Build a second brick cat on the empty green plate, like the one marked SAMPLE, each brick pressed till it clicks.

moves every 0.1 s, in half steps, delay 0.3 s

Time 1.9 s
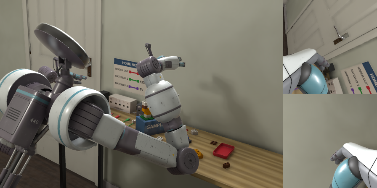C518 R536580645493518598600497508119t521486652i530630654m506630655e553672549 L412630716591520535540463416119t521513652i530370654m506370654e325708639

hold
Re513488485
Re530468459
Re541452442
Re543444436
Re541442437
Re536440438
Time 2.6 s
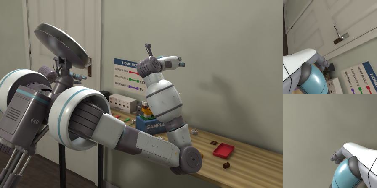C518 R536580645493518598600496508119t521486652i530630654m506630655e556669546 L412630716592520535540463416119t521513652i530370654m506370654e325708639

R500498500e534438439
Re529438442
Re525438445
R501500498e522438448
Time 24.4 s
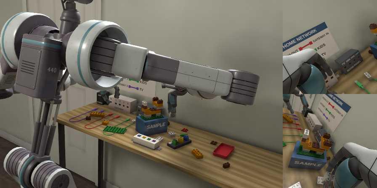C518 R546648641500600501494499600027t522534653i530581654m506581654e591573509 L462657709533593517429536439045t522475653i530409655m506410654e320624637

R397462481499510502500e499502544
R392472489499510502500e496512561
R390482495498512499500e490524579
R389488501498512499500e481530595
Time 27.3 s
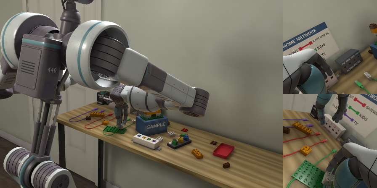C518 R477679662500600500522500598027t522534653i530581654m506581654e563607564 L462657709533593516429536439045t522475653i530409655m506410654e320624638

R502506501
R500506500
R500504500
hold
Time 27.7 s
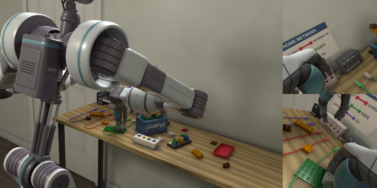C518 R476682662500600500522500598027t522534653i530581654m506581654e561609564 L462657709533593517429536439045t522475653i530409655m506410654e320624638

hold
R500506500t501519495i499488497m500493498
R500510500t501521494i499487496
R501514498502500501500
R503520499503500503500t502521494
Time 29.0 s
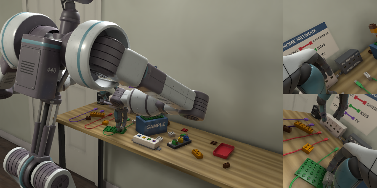C518 R476683662496600503521498598026t521535653i529581654m506580654e562610562 L461657708533593517429536439045t522475653i530409655m506410654e320624637

Rt500499500i500501500m500500501
R503520499m500501500
Rt500499500i500501500m500501500
Rt500498501m500501500
Rt500496501i500503500m500503500
Rt500495500i500506501m500508501
Rt500495500i500508501m500509502
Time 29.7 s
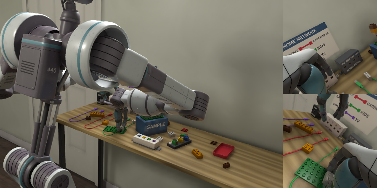C518 R476684662496600502521499598028t522534652i529583654m505582654e562610562 L461657708533593517429536439045t522475653i530409655m506410654e320624637

Rt500494500i501509501m500509502
Ri501510502m500508503
Rt500500501i501509502m500508503
Rt500502500i501509502m500509503
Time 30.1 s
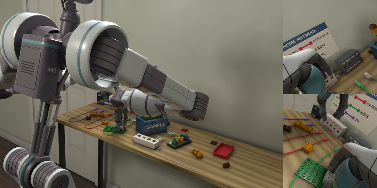C518 R476684662496600504522497598035t521529653i529583653m506585653e562611561 L461657708533593517429536439045t522475653i530409655m506410654e320624638

Rt500502500i500501500
R500510500i500496499m500510504
R500496500t500502500i500497500m500508504
R503478497498502499500t500504500i500497500m500506503 L503502499t500499500i500501500
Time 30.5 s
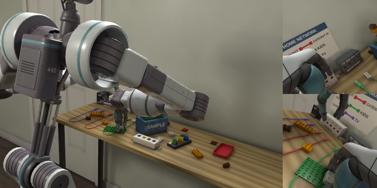C518 R476684662497600504522497598043t521526653i530593655m506585652e562611561 L461657708533593517429536439045t522475653i530409655m506410654e320624638

R513472473501508496500t500502500i500499500m500503501 L507502485
R523474440507516492500t500498500i500501500m500499499e520500464 L511502466500502500500
R533484408509524486500t500495500e520512448 L519502439
R538488397510528482500e517520440 L525500420502502501500
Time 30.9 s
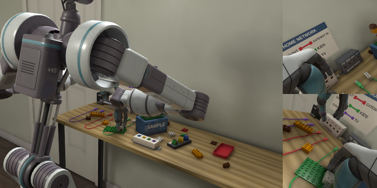C518 R477682661497600503522497597042t522528653i530590655m506592656e563610561 L462657708533593517429536439045t522475653i530409655m506410654e320624638

R540494393510528480500e511524438 L531502407502502501500
R540496393510528480500e508524440 L533504401502504501500
R542496394510530480500e505524443 L533508399499504502500
R543496396510530482500e505522443 L534506397499504502500
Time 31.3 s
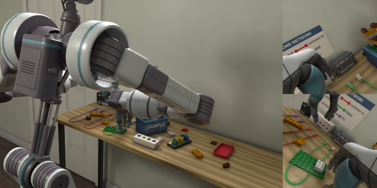C518 R484678646506599509536489593045t521526653i530591655m506591655e567612551 L465657697534593516428536440044t522474653i530410655m506410654e321629633

R550498398507528483500e509514438 L534504397
R558498403507526485500e515506431 L532504397502502501500
R568498410507524490500e522492421 L532506397502504501500
R577500415506522494500e530480411 L534506397
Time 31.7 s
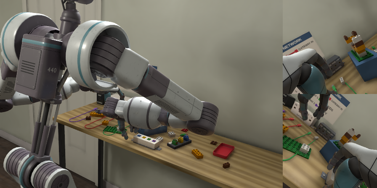C518 R493676625521597515552476582046t521525653i530591655m506591655e569616538 L472658677533593516427537442044t522474653i530410655m506410654e325638625

R585500424505520497500e534466404 L540504399499504502500
R589502429504516501500e533456399 L545504401499504502500
R592502432504516501500e532446397 L554502408501504503500
R592502432504516501500e526442395 L561504412
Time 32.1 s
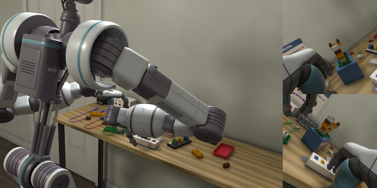C518 R507675606530594516563468571046t521525653i530591655m506591655e573615522 L479658656534593517426537444044t522474653i530410655m506410654e331648614

R592498432504516501500e519438397 L571500421502504501500
R592500434504516501500e517436398 L577504428
R594500439504514501500e511432403 L585502436502504501500
R598502447504512501500e508428408 L591504444500504500500
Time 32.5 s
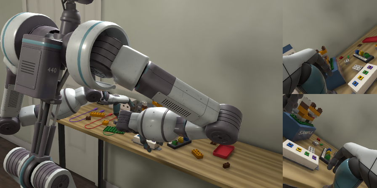C518 R526676592531594515571467562046t521525653i530591655m506591655e580604500 L490659636533593517424537446044t522474653i530410655m506410654e344658603

R604504455504510501500e503428415 L597510465500504500500
R607504464e499432424 L599518491500504500500
R609504473502504501500e497436434 L590528526
R610504482 L580532554500502500500
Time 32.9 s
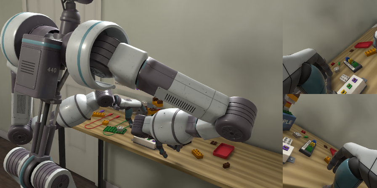C518 R546676579531594515577466553046t521525653i530591655m506591655e582590480 L507659622533593517423537449044t522474653i530410655m506410654e363666596

R611504486 L567536575e550490547
R610504488 L560536584e541486550
R608504490 L554536584e536486547
R600504489 L550532576e536486540
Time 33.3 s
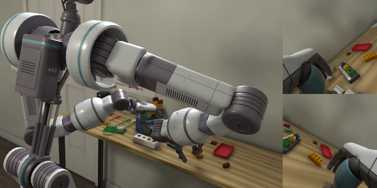C518 R568677573531594515579466550046t521525653i530591655m506591655e582577466 L526664625533593517421536450044t522474653i530410655m506410654e381667598

R585504491 L541530565e530488532
R569502492 L533522554e525488527
R550502495 L522516538e514488528
R533500496 L513512527e506488529
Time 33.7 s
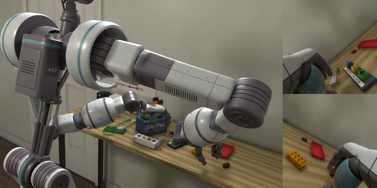C518 R590678571531594515579466550046t521525653i530591655m506591655e581570459 L538672641532593516421536450044t522474653i530410655m506410654e390664608

R515498498500500500500 L506504514e502492521
R506498500
L500500500
hold
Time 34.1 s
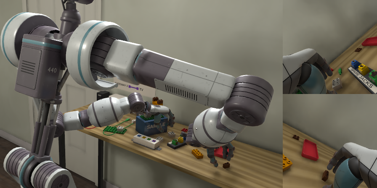C518 R602679570531594515579466550046t521525653i530591655m506591655e580567457 L544675650533593516421536450044t522474653i530410655m506410654e394662614

hold
L506502502498500506500
L513504504495498511500
L523506507490498520500e548476540
L529512509486498525500e558460562
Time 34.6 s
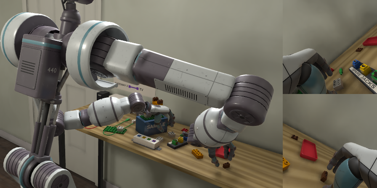C518 R603678570531594515579466550046t521525653i530591655m506591655e580567457 L544675650533593516421537450044t522474653i530410655m506410654e394662615

L531510514485496529500e570458557
R500502500 L530512511485496529500
L527508506488498526500
L523504507490498520500
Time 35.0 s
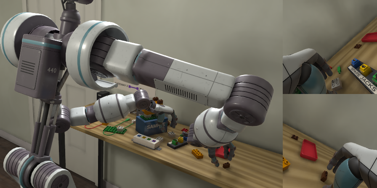C518 R603678570531594515579466550046t521525653i530591655m506591655e580567457 L548677651521597511418524448044t522474653i530410655m506410654e402657622

L513512504494498513500
L506522502496500507500
L501526503
L501522503t500498500i500502500m500502500
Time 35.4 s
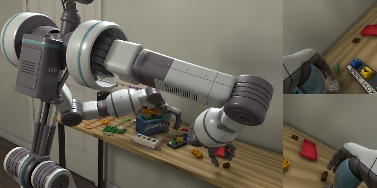C518 R603679570531594515579466550046t521525653i530591655m506591655e580567457 L553679653503600502417504444044t522474653i530410655m506410654e417651628

L500516500t500495500i500505500m500505500
L500508500i500505500
Lt500496500i500505500m500505500
Lt500496500i500505500m500505500
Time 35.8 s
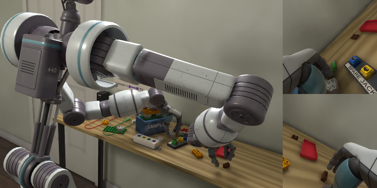C518 R603679570531594515579466550046t521525653i530591655m506591655e580567457 L553684653500600500417500444043t522474653i530411655m506410654e419651627

Lt499496500i500505500m500505500
Lt499501500i500505500m499500500
Li500502500m500499500
Lt500494499i500503499m500502499
